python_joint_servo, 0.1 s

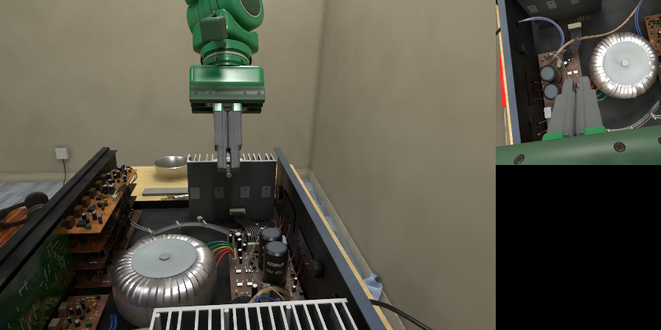R joints -29 9 -3 26 -25 22 -45, 534 121 186, 0 -54 -84, -100 0 0, 5. Camera 518 -274 333, 10 93 -36, 100 -9 2
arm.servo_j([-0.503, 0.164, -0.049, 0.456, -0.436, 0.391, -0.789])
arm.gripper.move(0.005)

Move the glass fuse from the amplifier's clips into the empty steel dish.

arm.servo_j([-0.581, 0.167, -0.052, 0.436, -0.387, 0.424, -0.765])
arm.gripper.move(0.000)
